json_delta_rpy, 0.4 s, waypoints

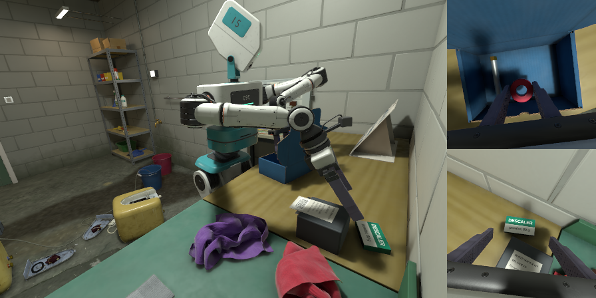R 695 -200 116, 48 24 -84, 45 -89 0, 127. L 326 63 72, 17 -1 -99, -11 -99 0, 50. Base. Camera 828 -747 437, -72 61 -32, 66 75 -6

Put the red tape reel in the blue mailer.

{"right": {"position": {"x": -0.2, "y": 0.0, "z": 0.3}}, "left": {"position": {"x": -0.9, "y": 0.3, "z": -46.2}, "rotation": {"roll": -0.2, "pitch": -0.1, "yaw": 0.0}, "grip": 0.36}, "base": {"forward": -0.2, "left": 0.0, "turn_left": 0.0}}
